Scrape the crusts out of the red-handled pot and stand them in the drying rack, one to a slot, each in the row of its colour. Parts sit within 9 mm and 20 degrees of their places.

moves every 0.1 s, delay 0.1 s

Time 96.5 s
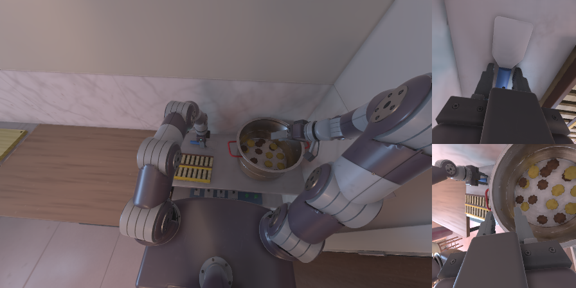C558 R563632340449576541586548518037e565537277 L479706379500600500487500401037e470595335

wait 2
R499499500
R495500504500500502500
R487503512500501505500
R478508521498502508500
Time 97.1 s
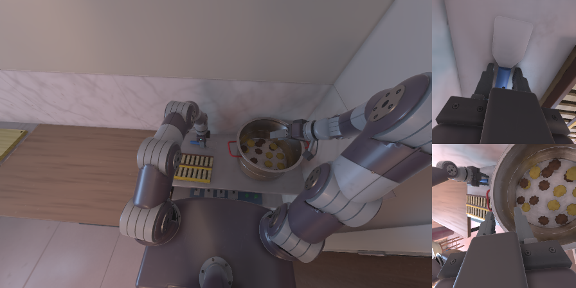C558 R560633343447574541584551517037e566538280 L479706379500600500487500401037e470595335

R469512529497503511500 L499499500
R465515536498506511500
R479515542503510505500
R505511543508516495500
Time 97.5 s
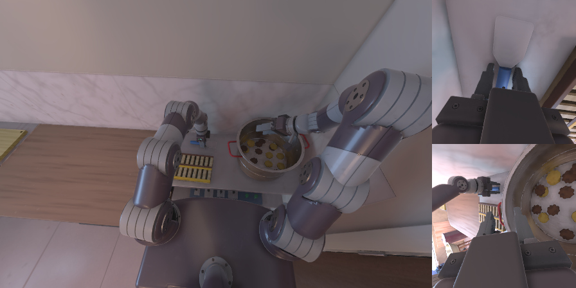C558 R549640358442568544578561509037e566545293 L479706379500600500487500401037e470595334

R529508539510521487500
R544507532508524482500
R551510521503525479500
R553514506496526479500
